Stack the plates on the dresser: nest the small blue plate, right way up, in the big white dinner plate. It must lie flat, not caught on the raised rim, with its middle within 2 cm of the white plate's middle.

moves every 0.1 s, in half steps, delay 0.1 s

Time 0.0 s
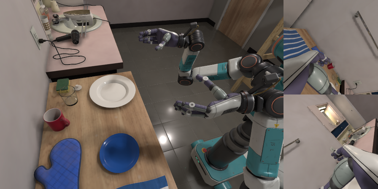C547 R512578401421509440439492579093t515490622i521603619m504605623r487605619l472601598e580654435 L540577328426503568564469571093t515510622i521397619m504395623r487394619l472399598e604635269

hold
R500504490504498502500t500504500i500497501m500496500r500496500l500498501
R500510476510496504500t500506501m500498500r500494500l500496502
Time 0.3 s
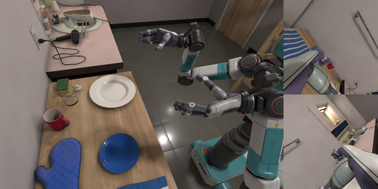C547 R512578401421509439439491579093t515491622i521603619m504604623r487604620l472601599e581654435 L540577328426503568564469571093t515510622i521397619m504395623r487394619l472399598e604635269

R499520460516494506500t500518502i500492502m500495501l500496502
R499528446522490508500t500501500i500499501m500498500r500499500l501500500 L502498500
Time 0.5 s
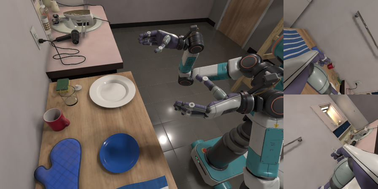C547 R511581396422511438437485577087t515498623i521599620m504602623r488600620l472598600e582655435 L540577328426503568564469571093t515510622i521397619m504395623r487394619l472399598e604635269

R499536436526488510500t500500499i500498501m500495500r500498500l500499501
R499542430528488512500t500498498i500496501m500493499r500495500l500496502e522518510
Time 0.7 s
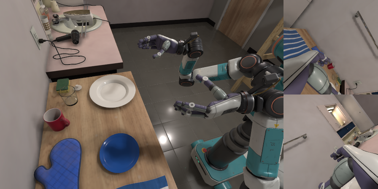C547 R511585389424515436435475572086t515499623i521599621m504600623r488600620l472598600e584658435 L540577328426503568564469571093t515510622i521397619m504395623r487394619l472399598e604635269

R501548428530486512500t500505499i500492502m500490500r500492500l500493503e522516512
R501550432532486512500t500508500i500490502m500495500r500490500l500492503
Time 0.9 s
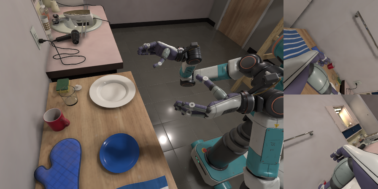C547 R511590381427519435433464565078t515501622i521594622m504594623r488595620l472594602e586659436 L540577328426503568564469571093t515510622i521397619m504395623r487394619l472399598e604635269

R499552432530486512500t500510500i500491501m500495500r500490500l500493503
R501552434530486512500t500509500i500496501m500495500r500496500
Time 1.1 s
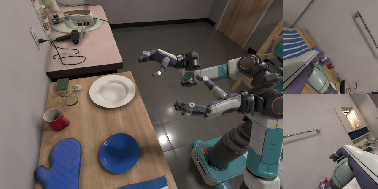C547 R511596373429524433431454556068t515506622i521587623m504591623r488588620l472589604e588661436 L540577328426503568564469571093t515510622i521397619m504395623r487394619l472399598e604635269

R501554434530486512500t500508500i500496500m500492500r500496500l501495502
R501556436530486512500t500507500i500495500m500490500r500495500e508504508
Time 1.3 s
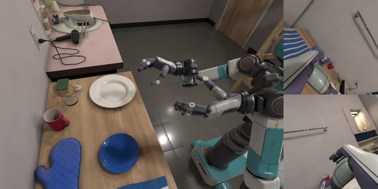C547 R511603366431529433431444547059t515512622i521586623m504586623r488586620l472587605e590663437 L540577328426503568564469571093t515510622i521397619m504395623r487394619l472399598e604635269

R501556436530486512500t500506500i500492500m500489500r500492500l500495501e504500508
R501558438532486512500t500506500i500491500m500495500r500495500l500495501e504500502
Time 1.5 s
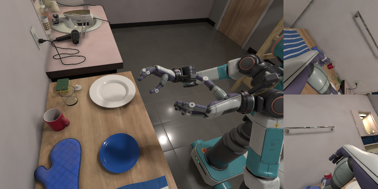C547 R511608361433532433431438539052t515515622i521582623m504581623r488583620l472584606e590663437 L540577328426503568564469571093t515510622i521397619m504395623r487394619l472399598e604635269

R499560440532486512500t500505500i500490500m500495500r500495500l500493501e502500498
R499560442530488510500t500505500i500496500m500494500r500494500l500493501e498500498
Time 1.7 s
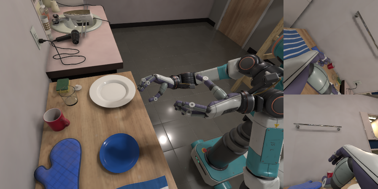C547 R511616352435539434433430524042t515519622i521575623m504577623r488579620l472580607e591663437 L540577328426503568564469571093t515510622i521397619m504395623r487394619l472399598e604635269

R499562442530488510500t500506500i500496500m500491500r500492500l500492501e496498496
R499562442530486512500t500506500i500494500m500495500l500491501e494498494
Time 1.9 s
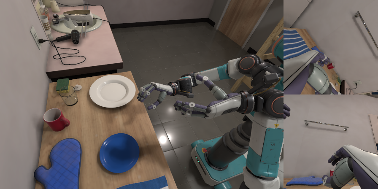C547 R511622347436543436434426516037t515521622i521573623m504573623r488575620l472576607e590663437 L540577328426503568564469571093t515510622i521397619m504395623r487394619l472399598e604635269

R497564446530486512500t500503500i500493500m500495500r500494500e492498494
R495566448530486512500t500504500r500495500e490496492
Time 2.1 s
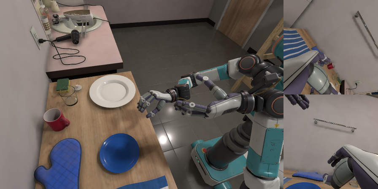C547 R511631339438549439438421500028t515525622i521568623m504569623r488570620l472569608e589663435 L540577328426503568564469571093t515510622i521397619m504395623r487394619l472399598e604635269

R495566452530486512500t500503499i500497500m500498500
R493566458530486512500t501512497i500493499m500496499
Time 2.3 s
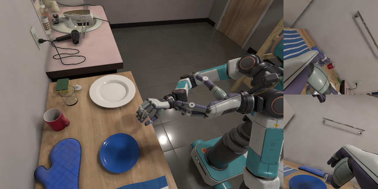C547 R510637335438552441441420491025t515526622i521566623m504567623r488568620l472568608e589663435 L540577328426503568564469571093t515510622i521397619m504395623r487394619l472399598e604635269

R491560464530488510500t500502500i500501500m500499500
R492554472528488510500i500502500
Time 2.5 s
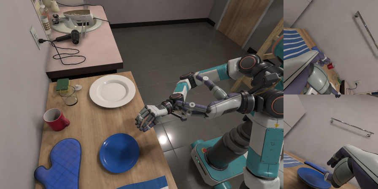C547 R509645331439556444446419478016t516532621i521562623m504565623r488567620l472568608e587662434 L540577328426503568564469571093t515510622i521397619m504395623r487394619l472399598e604635269

R494542480522490508500
R494530488518492506500m500501500
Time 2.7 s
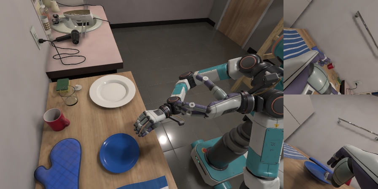C547 R508650328439559447450420468020t515530622i521565623m504565623r488567620l472568608e586661433 L540577328426503568564469571093t515510622i521397619m504395623r487394619l472399598e604635269

R496516494512494504500
hold
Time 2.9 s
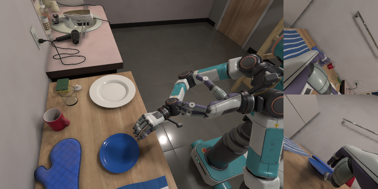C547 R507653327439561450453421461022t515529622i521566623m504566623r488567620l472568608e584659433 L540577328426503568564469571093t515510622i521397619m504395623r487394619l472399598e604635269

hold
hold
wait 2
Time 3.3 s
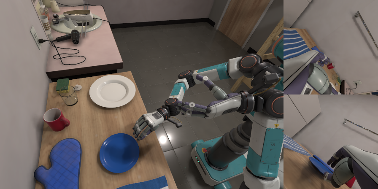C547 R508653327439562450453421461022t515529622i521566623m504566623r488567620l472568608e584658434 L540577328426503568564469571093t515510622i521397619m504395623r487394619l472399598e604635269

hold
R502498502
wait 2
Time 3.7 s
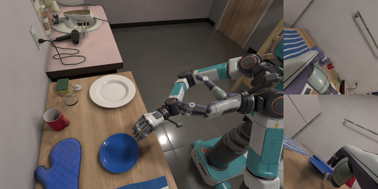C547 R508653327439562450453421461022t515529622i521566623m504566623r488567620l472568608e584658434 L540577328426503568564469571093t515510622i521397619m504395623r487394619l472399598e604635269

R500500498
R498506496502500498500
R494512494502500496500
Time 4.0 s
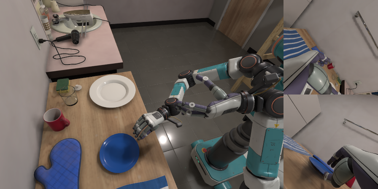C547 R508654327440562450453421460022t515529622i521566623m504566623r488567620l472568608e583658433 L540577328426503568564469571093t515510622i521397619m504395623r487394619l472399598e604635269

R486516492504500494500
R480518488506500494500
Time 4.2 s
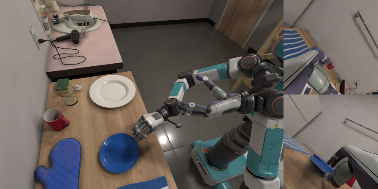C547 R507655326441563450451422460022t515529622i521566623m504566623r488567620l472568608e583658433 L540577328426503568564469571093t515510622i521397619m504395623r487394619l472399598e604635269

R480516486506500494500
R484512486506500494500
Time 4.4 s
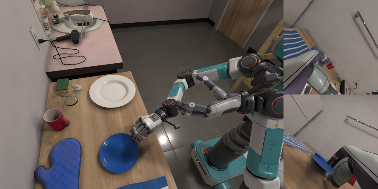C547 R505657325442566452450424458022t515529622i521566623m504566623r488567620l472568608e581657431 L540577328426503568564469571093t515510622i521397619m504395623r487394619l472399598e604635269

R484506486
R486506486e490494484
